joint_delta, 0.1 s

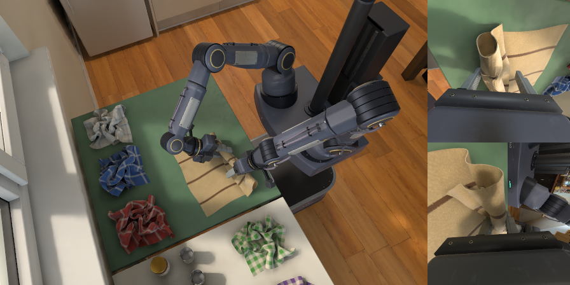R joints -12 66 12 63 10 100 -52, 412 38 842, -78 26 -56, -58 2 82, 26. L joints -27 17 -19 129 -7 16 -82, 405 125 832, 33 -25 -91, 94 -3 35, 76. Torso joints 404. Base. Camera 651 490 1867, -19 -44 -88, -90 44 -3

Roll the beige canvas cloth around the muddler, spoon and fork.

R500500501499501501499491 L508507505497504496494499
